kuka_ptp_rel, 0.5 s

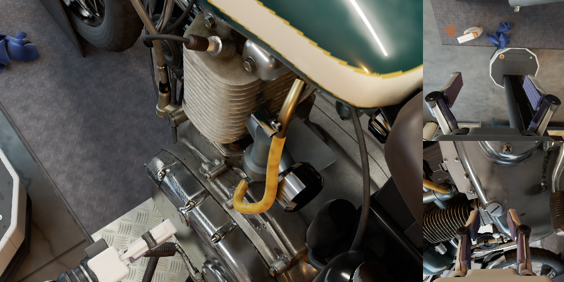R joints 136 118 88 -120 45 106, 399 -621 828, 100 0 0, 0 22 -97, 46. L joints 145 1 130 -2 -16 1, 426 248 988, 0 0 -100, 0 -100 0, 96. Torso joints 697. Camera 212 -889 1719, 35 35 -87, 80 -60 8

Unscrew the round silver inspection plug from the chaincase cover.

R: PTP_REL {A1 3.10, A2 1.60, A3 -0.89, A4 -2.58, A5 -2.43, A6 1.14}
R: GRIP(38.0)
